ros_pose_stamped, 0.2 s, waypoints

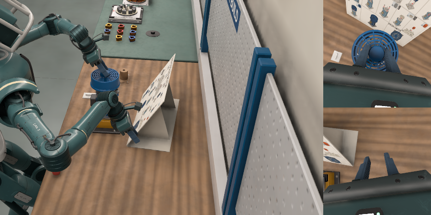R 428 -403 184, 47 -15 -87, -30 -96 0, 35. L 465 -38 273, 47 -17 -87, -35 -94 0, 38. Base. Camera -164 -1517 1211, 44 69 -57, 86 -50 6
right_pose: {position: {x: 0.4277, y: -0.4027, z: 0.1837}, orientation: {x: 0.956, y: -0.144, z: 0.254, w: 0.040}}
right_gripper: {position: 0.0354}
left_pose: {position: {x: 0.4648, y: -0.0380, z: 0.2727}, orientation: {x: 0.951, y: -0.171, z: 0.254, w: 0.044}}
left_gripper: {position: 0.0384}
base: {forward: 0.0000, left: 0.0000, turn_left: 0.000}

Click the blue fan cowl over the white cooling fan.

right_pose: {position: {x: 0.4276, y: -0.4027, z: 0.1838}, orientation: {x: 0.955, y: -0.144, z: 0.255, w: 0.040}}
left_pose: {position: {x: 0.4653, y: -0.0371, z: 0.2557}, orientation: {x: 0.951, y: -0.172, z: 0.254, w: 0.044}}
left_gripper: {position: 0.0262}
base: {forward: 0.0000, left: 0.0001, turn_left: 0.000}
